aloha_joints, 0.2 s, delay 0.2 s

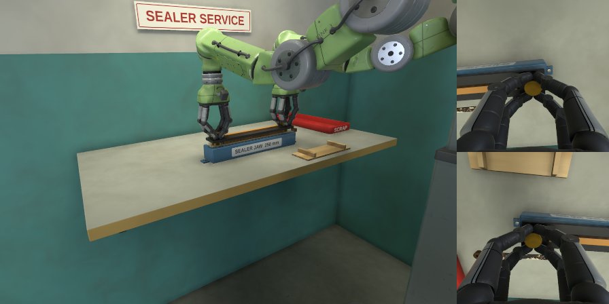R joints -26 -12 66 50 48 -131 -23, 466 -10 86, 0 0 -100, -12 99 0, 0, tips 19 -7 146, 18 8 146, -18 9 146, -18 -8 146. L joints 11 -20 65 63 128 137 21, 464 270 86, 0 0 -100, 11 99 0, 0, tips 19 7 146, 18 -8 147, -18 -7 146, -18 9 147. Torso joints 807. Base. Camera -249 625 288, 83 -46 -32, -50 -87 -4
[0.187, -0.346, 1.127, 1.096, 2.235, 2.397, 0.364, 0.00, 0.019, 0.007, 0.146, 0.018, -0.008, 0.147, -0.018, -0.007, 0.146, -0.018, 0.009, 0.147, -0.452, -0.206, 1.151, 0.871, 0.833, -2.288, -0.403, 0.00, 0.019, -0.007, 0.146, 0.018, 0.008, 0.146, -0.018, 0.009, 0.146, -0.018, -0.008, 0.146, 0.807, 0.000, 0.000, 0.000]

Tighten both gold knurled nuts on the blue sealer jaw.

[0.190, -0.407, 1.254, 0.986, 2.301, 2.307, -0.471, 0.00, 0.018, 0.001, 0.143, 0.018, 0.004, 0.141, -0.018, 0.004, 0.141, -0.018, -0.003, 0.141, -0.450, -0.247, 1.294, 0.711, 0.775, -2.194, 0.437, 0.00, 0.018, -0.001, 0.143, 0.018, 0.000, 0.142, -0.018, -0.001, 0.142, -0.018, 0.002, 0.141, 0.807, 0.000, 0.000, 0.000]
